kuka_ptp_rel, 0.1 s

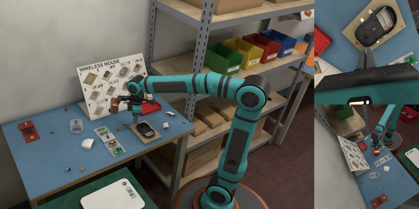R joints -2 -4 115 1 69 -37, 590 24 859, 0 1 -100, -62 78 1, 4. Camera -23 1036 1829, 36 -73 -58, -87 -49 8

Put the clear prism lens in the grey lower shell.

PTP_REL {A1 0.04, A2 -0.88, A3 0.85, A4 0.07, A5 0.08, A6 9.76}
GRIP(0.0)
